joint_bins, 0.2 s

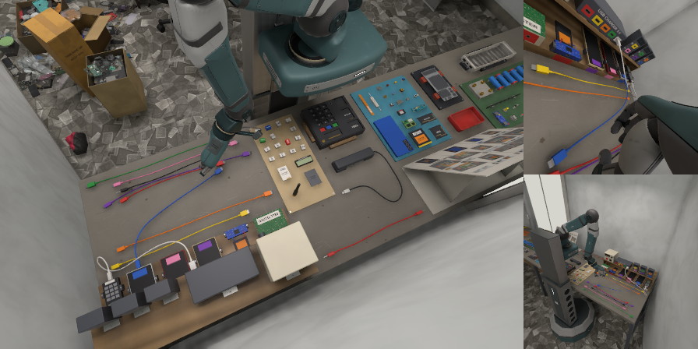R joints 76 51 144 -54 -28, 140 -340 911, -25 -15 -96, 58 -82 -2, 17, tips 17 25 107, 17 69 108, 7 43 74. Torso joints 801. Base. Camera 520 -355 1690, -33 18 -93, 40 92 3

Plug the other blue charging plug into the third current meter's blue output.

135 147 121 125 112 69 128 127 128 128 130 128 128 128 128 128 128 128 128
